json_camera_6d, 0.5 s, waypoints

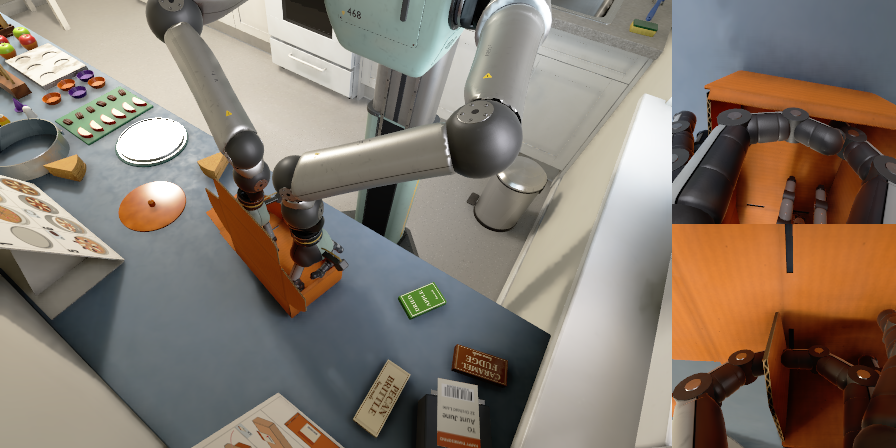R -227 36 933, -22 60 77, 68 66 -32, 0, tips 0 -11 128, 23 83 142, 0 5 129, -23 77 145. L -48 112 837, 6 61 79, -69 60 -41, 115, tips 0 49 144, 23 22 97, 0 -84 142, -23 -73 147. Base. Camera 1672, 3 -58 -81
{"right": {"position": [-0.227, 0.036, 0.933], "rotation": [0.701, -0.452, 0.552, 0.680, 0.658, -0.324], "gripper": 0.000, "thumb": [0.000, -0.011, 0.128], "index": [0.023, 0.083, 0.142], "middle": [0.000, 0.005, 0.129], "ring": [-0.023, 0.077, 0.145]}, "left": {"position": [-0.048, 0.112, 0.837], "rotation": [0.725, 0.521, -0.450, -0.686, 0.601, -0.410], "gripper": 0.115, "thumb": [0.000, 0.049, 0.144], "index": [0.023, 0.022, 0.097], "middle": [0.000, -0.084, 0.142], "ring": [-0.023, -0.073, 0.147]}, "base": [0.000, 0.000, 0.000]}

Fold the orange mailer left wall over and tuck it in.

{"right": {"position": [-0.229, 0.039, 0.943], "rotation": [0.697, -0.459, 0.552, 0.662, 0.708, -0.247], "gripper": 0.000, "thumb": [0.000, 0.007, 0.115], "index": [0.023, 0.079, 0.144], "middle": [0.000, -0.023, 0.106], "ring": [-0.023, 0.078, 0.145]}, "left": {"position": [-0.048, 0.113, 0.839], "rotation": [0.727, 0.519, -0.449, -0.684, 0.604, -0.410], "gripper": 0.116, "thumb": [0.000, 0.050, 0.144], "index": [0.023, 0.022, 0.098], "middle": [0.000, -0.084, 0.142], "ring": [-0.025, -0.072, 0.148]}, "base": [0.000, 0.000, 0.000]}
